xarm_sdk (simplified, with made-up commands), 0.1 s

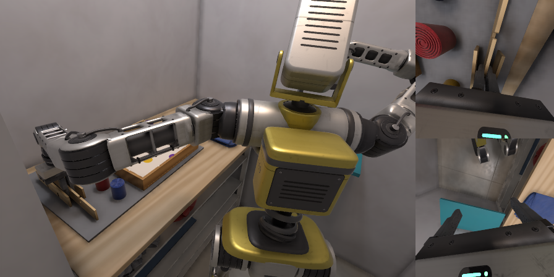R 308 -147 302, 0 0 -100, 0 100 0, 110. L 4 658 40, 0 -1 -100, -87 49 0, 5. Base. Camera -481 190 582, 86 5 -51, 10 -99 7
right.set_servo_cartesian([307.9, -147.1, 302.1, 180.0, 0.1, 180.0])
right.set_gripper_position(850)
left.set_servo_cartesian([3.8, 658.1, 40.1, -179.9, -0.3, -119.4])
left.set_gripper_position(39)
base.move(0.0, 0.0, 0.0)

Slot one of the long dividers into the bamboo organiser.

left.set_servo_cartesian([4.8, 658.0, 68.1, -179.9, -0.3, -119.4])
left.set_gripper_position(0)
